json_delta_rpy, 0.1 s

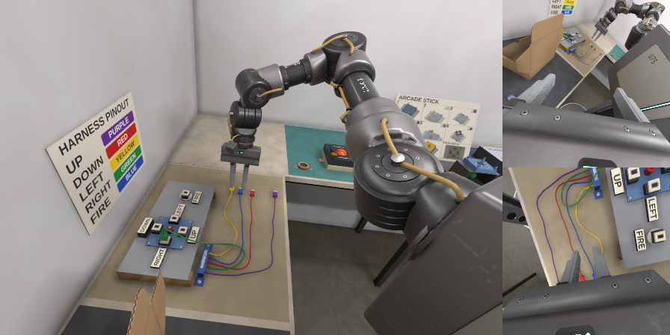R 140 -612 949, 17 27 -95, 84 -55 -1, 24. L 344 79 1180, -23 -87 -44, -95 10 30, 110. Base. Camera 390 -134 1418, -42 -69 -60, -89 45 10

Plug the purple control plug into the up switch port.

{"right": {"position": {"x": -21.2, "y": -1.7, "z": -2.5}, "rotation": {"roll": -3.1, "pitch": 2.0, "yaw": 0.2}}}
